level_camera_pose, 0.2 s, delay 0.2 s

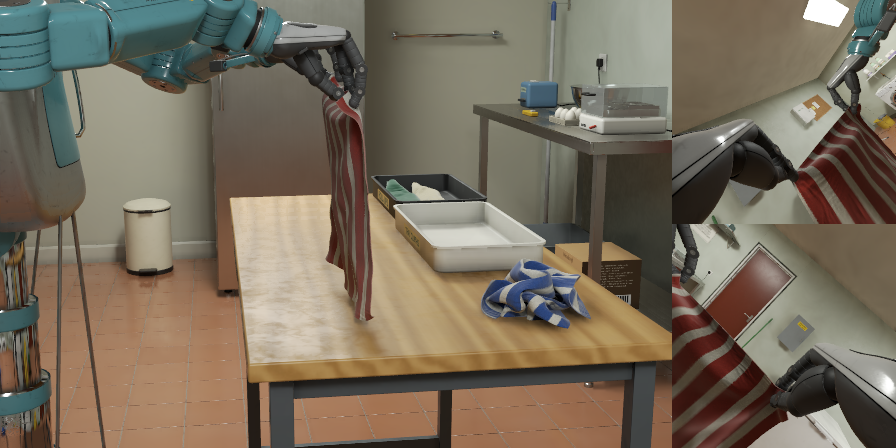R 18 105 1301, 48 87 14, 83 -50 23, 0, tips 15 41 125, 22 50 126, 3 46 124. L -13 93 1548, 59 67 -45, -53 74 41, 0, tips 9 -50 121, 20 -37 120, 4 -56 128. Base. Camera 437, 0 21 98, 100 1 0
R505526575548587514583450523000t500500500i500500500m500500500 L497523637559567455447574541000t500500500i500500500m500500500 B500500500

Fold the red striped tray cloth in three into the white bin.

R506526569548587513584450523000t504529486i497479490m502493496 L498523631t509480490i499506497m501514492 B499523500
